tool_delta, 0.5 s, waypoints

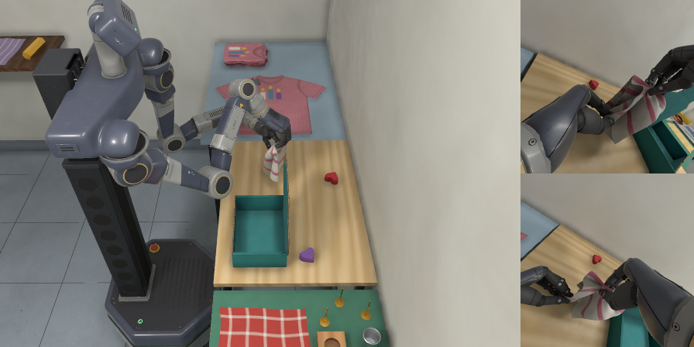R 50 993 1166, 0 100 0, 99 0 -14, 0, tips 16 44 122, 16 59 126, 3 56 126, -13 49 121, -28 51 109. L 35 1088 1222, 0 24 -97, -100 0 -1, 0, tips 15 -40 125, 21 -50 126, 8 -48 126, -12 -47 121, -28 -49 109. Base. Camera 1178, -1 70 71, 100 1 0

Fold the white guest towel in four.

R500500500t501507496i504490496m501500498r500509501l499507501 L504498494497497501500t505468484i499519491m497510495r500500500l500500500 B500500500
